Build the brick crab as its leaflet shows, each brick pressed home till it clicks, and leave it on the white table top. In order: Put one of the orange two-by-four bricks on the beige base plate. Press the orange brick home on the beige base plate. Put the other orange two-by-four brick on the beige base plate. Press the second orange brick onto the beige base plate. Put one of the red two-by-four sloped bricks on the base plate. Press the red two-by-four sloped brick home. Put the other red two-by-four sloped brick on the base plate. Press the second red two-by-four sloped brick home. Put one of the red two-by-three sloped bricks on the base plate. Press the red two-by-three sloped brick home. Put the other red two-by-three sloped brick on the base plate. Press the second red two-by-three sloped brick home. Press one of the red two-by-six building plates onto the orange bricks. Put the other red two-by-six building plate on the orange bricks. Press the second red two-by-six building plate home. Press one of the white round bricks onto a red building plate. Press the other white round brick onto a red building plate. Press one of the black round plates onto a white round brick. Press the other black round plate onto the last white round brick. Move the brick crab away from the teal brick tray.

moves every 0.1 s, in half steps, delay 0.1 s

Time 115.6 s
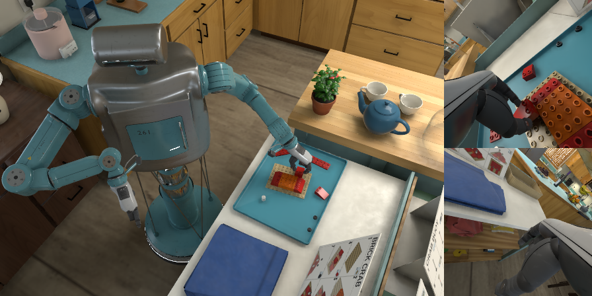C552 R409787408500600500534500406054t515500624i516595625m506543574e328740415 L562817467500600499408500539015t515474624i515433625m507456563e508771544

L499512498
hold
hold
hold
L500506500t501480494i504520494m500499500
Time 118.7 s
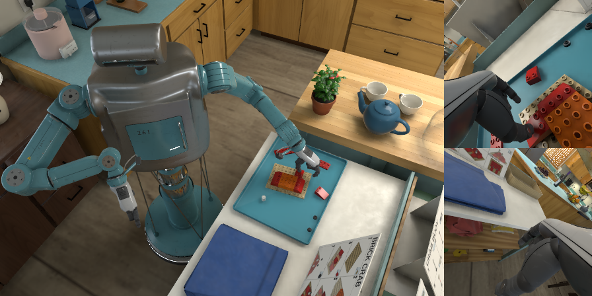C552 R408787408501600500534500406054t515500624i516595625m506543574e328740415 L569817465499600500408499540028t513483623i515423625m507457574e515771541

L500502500t503502502
L500494500
L499486498
L499482498t501501499
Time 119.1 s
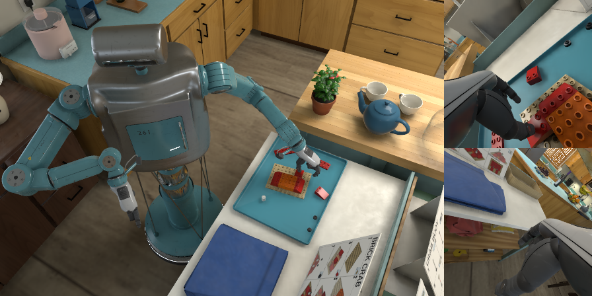C552 R409787408500600500534500406054t515500624i516595625m506543574e328740415 L569816465499600501408499540030t516484626i515423625m507457574e515771541

L500488500t500499499
Lt499499499
hold
hold
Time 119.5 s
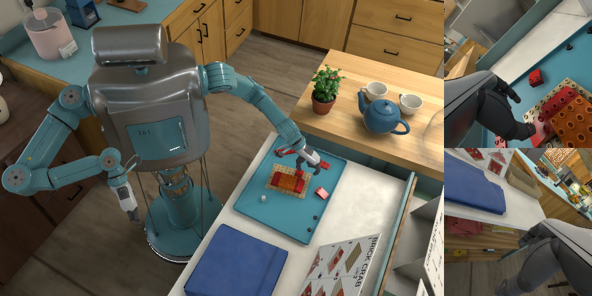C552 R409786408500600500534500406054t515500624i516595625m506543574e328740415 L569814465500600500408500540029t516484625i515423625m507457574e515771541

L502486499500504500500
L502476496500508500500
L506482491500524500500e525472514
L507494485500542500500e534458520
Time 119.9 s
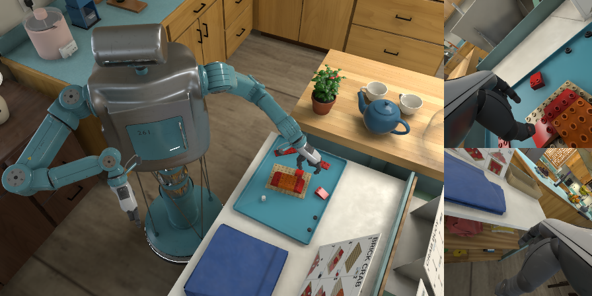C552 R409786408500600500534500406054t515500624i516595625m506543574e328740415 L570811464500600500412500547029t515484624i515423625m507457574e518768542

L512500482500554500500
L512500479498558501500
L512498479498560501500
L512500479500560500500
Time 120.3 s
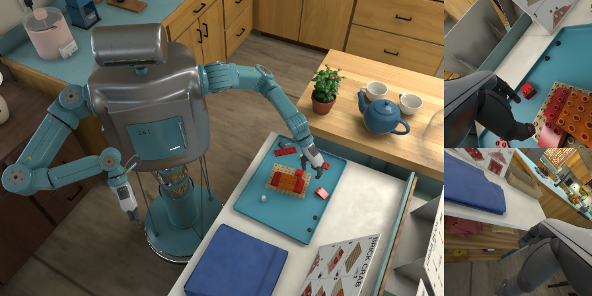C552 R409787408500600500534500406054t515500624i516595625m506543574e328740415 L572811460500600500439500579029t515484624i515423625m507457574e528756545

L514500478500560500500
L514500478498560501500
L511500478498560501500
L509500479500560500500
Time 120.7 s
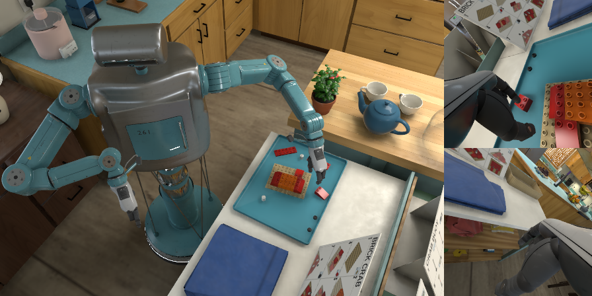C552 R409787408500600500534500406054t515500624i516595625m506543574e328740415 L575811455500600500478500598029t515484624i515423625m507457574e540745540

L511500478500560500500
L511500478500562500500
L511500478500562500500
L511500478500562500500
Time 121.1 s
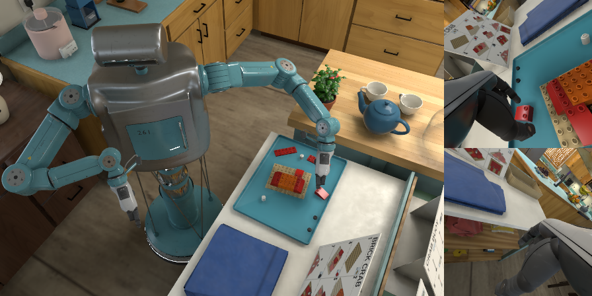C552 R409786408500600500534500406054t515500624i516595625m506543574e328740415 L577811451500600501523499597029t515484624i515423625m507457574e547744529

L511500478500560500500
L512498479500560500500
L512500482500554500500
L510502483499544498500
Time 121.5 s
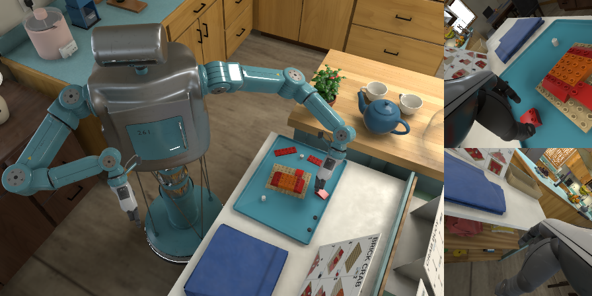C552 R409786408500600500534500406054t515500624i516595625m506543574e328740415 L580811446500600500561500579029t515484624i515423625m507457574e552743513

L506512488499528498500
L502520496500512500500
L500516500
hold
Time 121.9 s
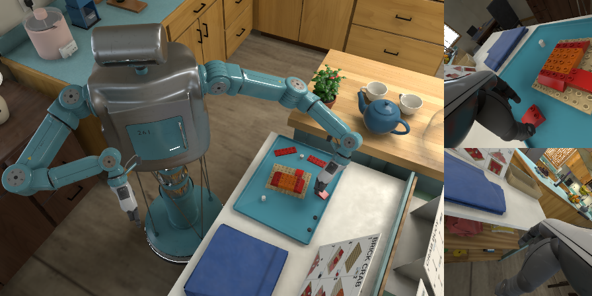C552 R409787408500600500534500406054t515500624i516595625m506543574e328740415 L581814445500600500571500571029t515484624i515423625m507457574e552746507

L499502498500500500500
hold
hold
L500514500
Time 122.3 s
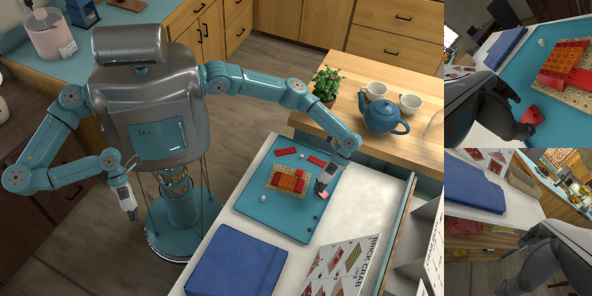C552 R409787408500600500534500406054t515500624i516595625m506543574e328740415 L580814445500600500571500570029t515484624i515423625m507457574e552746506

L501528502500502500500
L503532500
L502526499
L500516500
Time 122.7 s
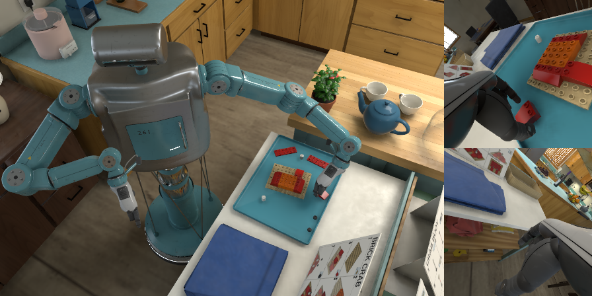C552 R409787408500600500534500406054t515500624i516595625m506543574e328740415 L581820445500600500572500570029t515484624i515423625m507457574e551750503

hold
hold
hold
Lt500495500i500505500
hold
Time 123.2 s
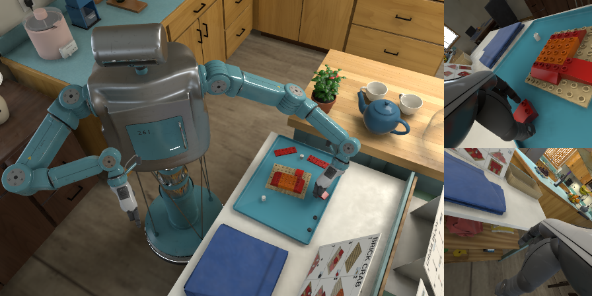C552 R409787408500600500534500406054t515500624i516595625m506543574e328740415 L581821445500600500572500570027t515483624i515424625m507457574e551750503

Lt500495500i500505500
Lt500496500i500505500
Lt500496500i500505500
Lt500496500i500505500
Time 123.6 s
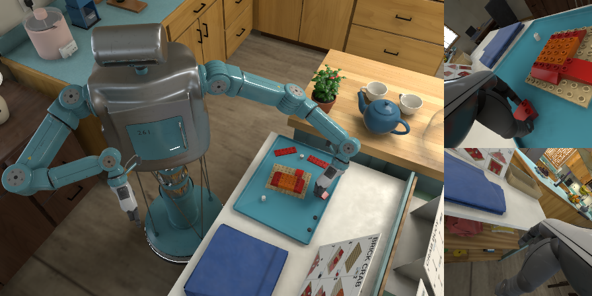C552 R409787408500600500534500406054t515500624i516595625m506543574e328740415 L581821445500600500572500570018t515477625i515431625m507457574e551750503

Lt500495500i500505500
Lt500498499i500502499
Lt500492498i501508498m500500498
Lt501486496i502513496m500500497
Lt501484496i502515496m500500497
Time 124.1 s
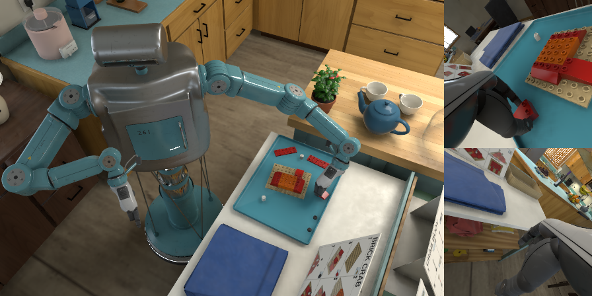C552 R409787408500600500534500406054t515500624i516595625m506543574e328740415 L581821445500600500572500570015t515475624i515433625m507457573e551750503

Li502515496m500500497
Lm500500497
Lm500500497
Lm500500497
L500490500
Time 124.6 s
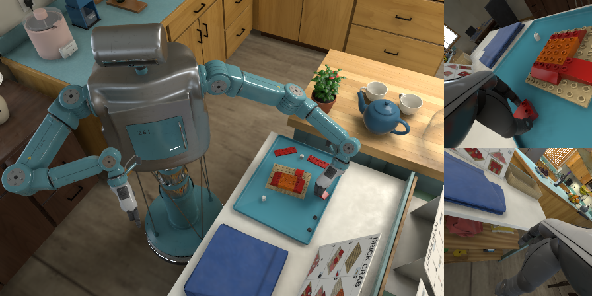C552 R409787408500600500534500406054t515500624i516595625m506543574e328740415 L581821445500600500572500570014t515475624i515433625m507457569e551750503

L499472498m500500497
L496460505500492500500
L491460511500478500500m500500497
L478470518500466500500
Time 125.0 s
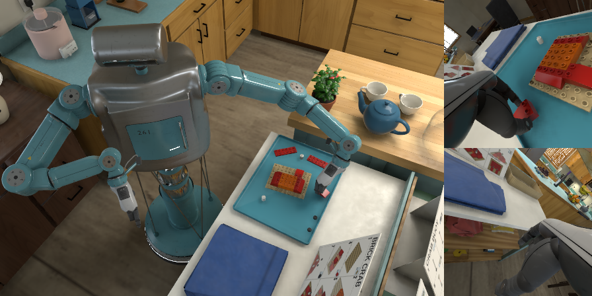C552 R409787407500600500534500406054t515500624i516595625m506543574e328740415 L580815445500600500568500573014t515475624i515433625m507457565e552745510

L471484521500456500500e484492585
L468494525500450500500m500499499
L469498532500442500500
L465496534498438501500
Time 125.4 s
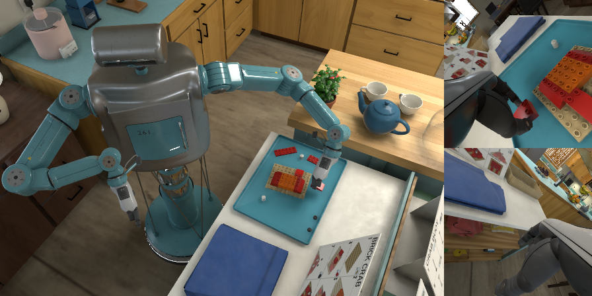C552 R409787408500600500534500406054t515500624i516595625m506543574e328740415 L574811450501600500541499591015t515475624i515433625m507456563e547744529

L463496534498438501500
L461496532500438503500e437524571
L461496532500438503500e421552561
L463498531500436500500e415556550
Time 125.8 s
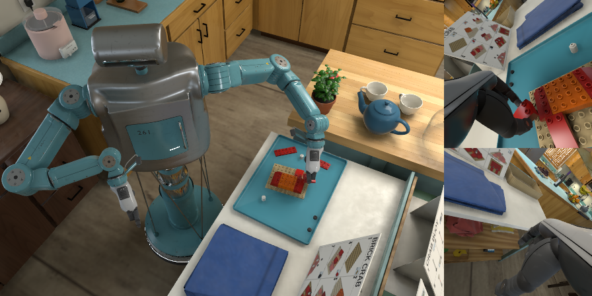C552 R409786408500600500534500406054t515500624i516595625m506543574e328740415 L566811457500600500496500600015t515475624i515433625m507456563e533749545

L463498531500436500500e417550539
L465496530500436500500
L465496530500436500500
L463496531500436500500
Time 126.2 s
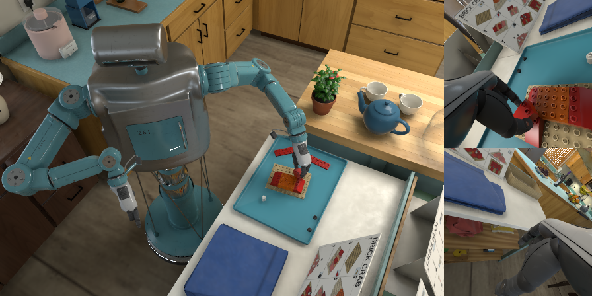C552 R409787408500600500534500406054t515500624i516595625m506543574e328740415 L558810464500600500451500587015t515475624i515433625m507456563e515760551

L463498531500436500500
L466498531500438500500
L474498526501444502500e435540480
L482500520503454500500e461526483
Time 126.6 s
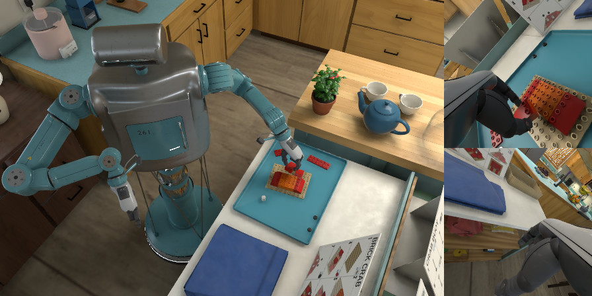C552 R408786408500600500534500406054t515500624i516595625m506543574e328740415 L551809470500600499417501556015t515475624i515433625m507456563e497771549

L483510514502470499500e482506498
L482518510500486500500e492494510
Le500492510
L498504501503498500500
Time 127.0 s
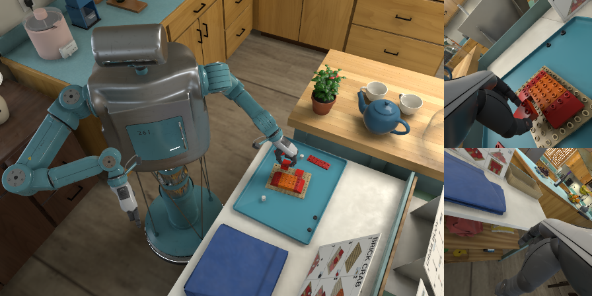C552 R409787408500600500534500406054t515500624i516595625m506543574e328740415 L547811473500600499408500539015t515475624i515433625m507456563e494771550

L500502500
L500502500500500500500
hold
hold
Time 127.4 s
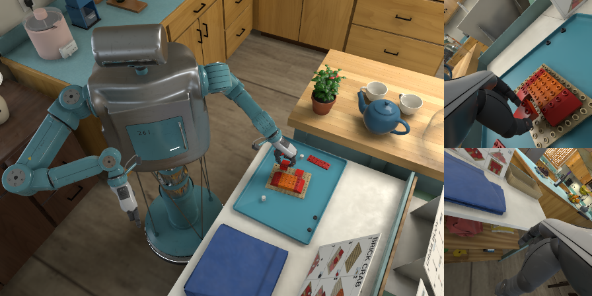C552 R409787408500600500534500406054t515500624i516595625m506543574e328740415 L547811473500600500408500539015t515475624i515433625m507456563e494771549

L497514500
L496528498e501494504
L496530498e509490506
L498524497e512492506
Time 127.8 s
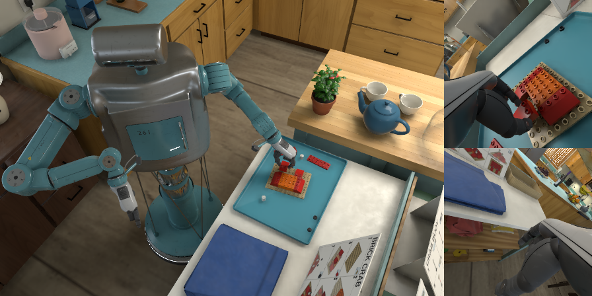C552 R409786408500600500534500406054t515500624i516595625m506543574e328740415 L547815473500600500408500539015t515475624i515433625m507456563e495770550

L499518498e504498502
L500512500
hold
hold
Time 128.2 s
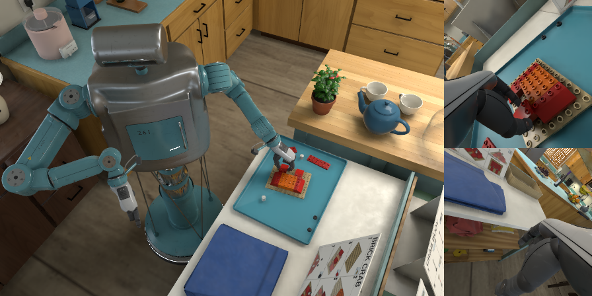C552 R408787408500600500534500406054t515500624i516595625m506543574e328740415 L547818473500600500408500539015t515475624i515434625m507456563e495770550

hold
L500500500500498500500
L500500497
hold
L502502499
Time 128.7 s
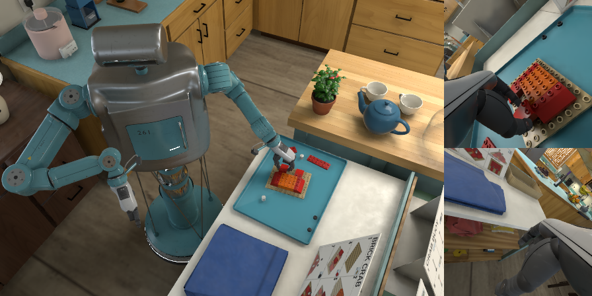C552 R409787408500600500534500406054t515500624i516595625m506543574e328740415 L547818472500600500408500538015t515475624i515433625m507456563e495771550

hold
hold
L500506500t502482495i502517495m500499500
L500512500t503478493i503521493
L498516501t503477493
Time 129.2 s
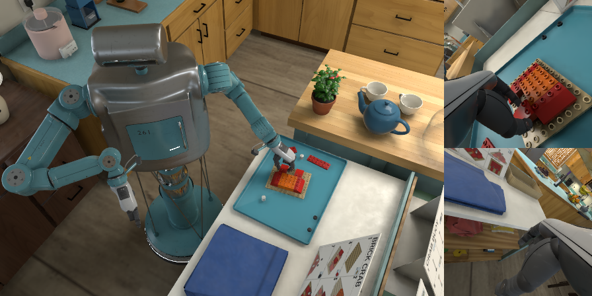C552 R408786408500600500534500406054t515500624i516595625m506543574e328740415 L547819472501600500408501538015t515474624i515434625m507455563e495771550

L500518503
L500518503i504521493
hold
hold
